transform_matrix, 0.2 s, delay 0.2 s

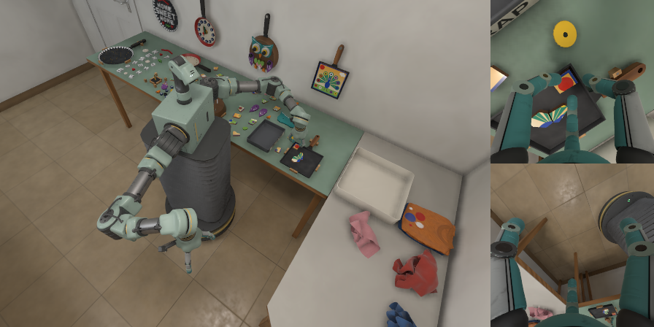R 312 -539 204, 0 0 -100, -31 95 0, 142, tips 0 -82 147, 71 41 147, -71 41 147. L 577 295 51, 10 25 -96, 27 93 26, 37, tips 0 26 146, 23 -14 147, -23 -13 147. Base. Camera 551 -760 1128, -16 58 -80, 94 33 5
right matrix: -0.950 -0.312 0.000 0.312 -0.312 0.950 0.004 -0.539 -0.001 0.003 -1.000 0.204; gripper: 0.142; thumb: 0.000 -0.082 0.147; index: 0.071 0.041 0.147; middle: -0.071 0.041 0.147
left matrix: -0.959 0.267 0.095 0.577 0.283 0.927 0.247 0.295 -0.022 0.264 -0.964 0.051; gripper: 0.037; thumb: 0.000 0.026 0.146; index: 0.023 -0.014 0.147; middle: -0.023 -0.013 0.147
base: 0.000 0.000 0.000

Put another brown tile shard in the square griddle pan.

right matrix: -0.950 -0.312 0.000 0.311 -0.312 0.950 0.004 -0.539 -0.001 0.003 -1.000 0.204
left matrix: -0.996 0.046 0.073 0.528 0.060 0.976 0.208 0.320 -0.062 0.212 -0.975 0.118; gripper: 0.056; thumb: 0.000 0.036 0.146; index: 0.031 -0.018 0.147; middle: -0.032 -0.018 0.147
